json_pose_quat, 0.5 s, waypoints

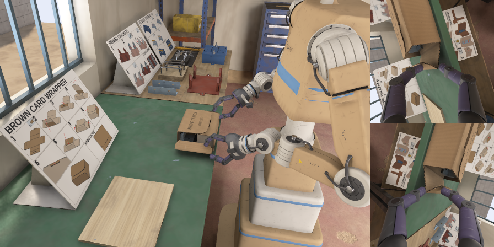R 310 -139 40, 75 35 -56, 50 25 83, 31, tips 0 -22 145, 0 26 146. L 312 142 39, 74 -39 -56, -49 27 -83, 32, tips 0 22 146, 0 -26 147. Base. Camera 259 987 664, 15 -84 -52, -98 -19 2
{"right": {"position": [0.310, -0.139, 0.040], "rotation": [0.255, 0.466, 0.750, 0.395], "gripper": 0.031, "thumb": [0.000, -0.022, 0.145], "index": [0.000, 0.026, 0.146]}, "left": {"position": [0.312, 0.142, 0.039], "rotation": [0.245, -0.453, 0.757, -0.401], "gripper": 0.032, "thumb": [0.000, 0.022, 0.146], "index": [0.000, -0.026, 0.147]}, "base": [0.000, 0.000, 0.000]}

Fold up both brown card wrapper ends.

{"right": {"position": [0.317, -0.143, 0.040], "rotation": [0.271, 0.304, 0.813, 0.416], "gripper": 0.003, "thumb": [0.000, -0.010, 0.142], "index": [0.000, 0.008, 0.141]}, "left": {"position": [0.321, 0.146, 0.039], "rotation": [0.261, -0.291, 0.817, -0.423], "gripper": 0.002, "thumb": [0.000, 0.009, 0.142], "index": [0.000, -0.010, 0.142]}, "base": [0.000, -0.001, 0.000]}
